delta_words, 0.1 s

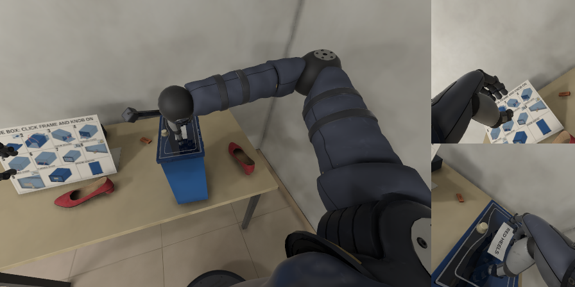R -123 354 411, -2 99 14, -24 -14 96, 60, tips 15 2 124, 15 110 119, 6 44 74, -10 41 64, -22 40 57. L -504 310 242, -14 76 63, 16 65 -74, 30, tips 15 -25 125, 21 -70 125, 4 -69 125, -12 -70 121, -28 -72 109. Base. Head -27 45. Camera 696, 0 71 71, 100 0 0

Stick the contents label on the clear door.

R right 1 down 6 away 1 tipaway 2 close 6t500500500i500485505m500500501r500500502l501500502 L away 1 open 1t500500500i500499500m500500500r500500500l500500500 B500500500 E501500
